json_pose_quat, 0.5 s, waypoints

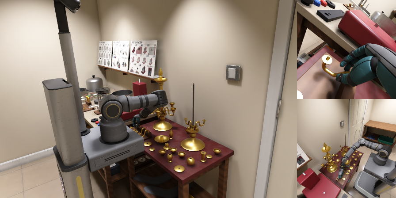R 373 352 60, -19 12 -97, -1 99 13, 15, tips 12 25 105, 20 53 105, 6 53 105. Base. Camera -271 -860 704, 51 80 -31, 83 -55 -6
{"arm": {"position": [0.373, 0.352, 0.060], "rotation": [0.093, 0.011, -0.994, -0.063], "gripper": 0.015, "thumb": [0.012, 0.025, 0.105], "index": [0.020, 0.053, 0.105], "middle": [0.006, 0.053, 0.105]}, "base": [0.000, 0.000, 0.000]}

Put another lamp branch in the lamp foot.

{"arm": {"position": [0.372, 0.352, 0.045], "rotation": [0.086, 0.011, -0.994, -0.062], "gripper": 0.014, "thumb": [0.012, 0.027, 0.105], "index": [0.020, 0.052, 0.105], "middle": [0.006, 0.052, 0.105]}, "base": [0.000, -0.001, 0.000]}
